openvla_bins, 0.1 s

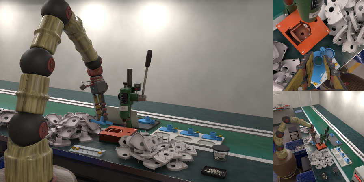R -167 126 1588, 17 98 11, 51 1 -86, 28. Base. Camera 596, 3 -98 -20

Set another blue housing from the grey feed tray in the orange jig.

130 132 145 142 143 116 31 128 128 128
